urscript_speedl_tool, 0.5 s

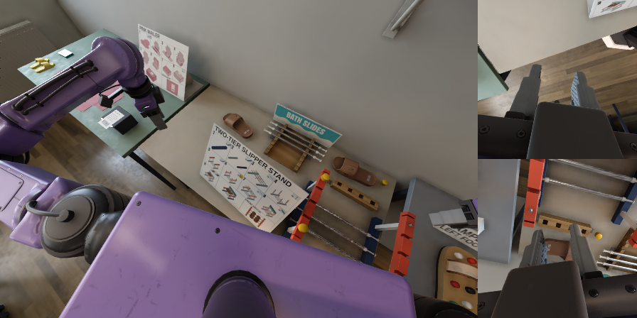R 512 419 42, 0 100 0, -99 0 16, 31. L -268 426 363, 0 100 0, 39 0 -92, 40. Base. Head 17 63. Camera 750, 0 89 45, 100 0 0

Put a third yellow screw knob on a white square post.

speedl(in_tool([0.001, -0.002, 0.000, 0.00, 0.00, 0.00]), a=5) # right
rq_move(170) # right
speedl(in_tool([0.002, 0.000, 0.001, 0.00, 0.00, 0.00]), a=5) # left
rq_move(147) # left
set_base([0.000, 0.000, 0.154])
set_head([0.00, 0.00])
